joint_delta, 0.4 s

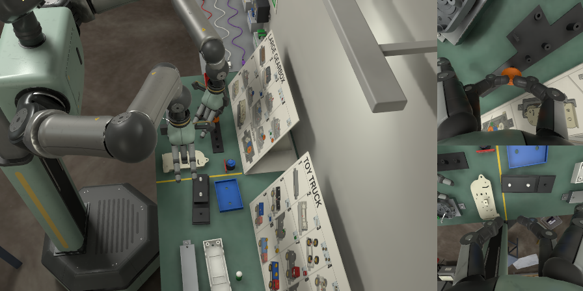R joints 125 35 -118 129 -69 17 -91, 419 -164 175, 1 -3 -100, 1 -100 3, 24, tips 0 -21 145, 23 102 129, 0 20 146, -23 103 129. L joints 101 17 -119 91 -63 14 29, 531 79 39, -6 -4 -100, 69 72 -7, 4, tips 0 13 129, 23 -99 133, 0 -8 131, -23 -94 136. Torso joints 701. Base. Camera 445 -957 1251, 6 60 -80, 99 -10 0

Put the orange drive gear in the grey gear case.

R500500500501500500501499t500500500i500500500m500500500r500500501 L526508515518479517503497t500498499i500500500m500501500r500495496 B500500500
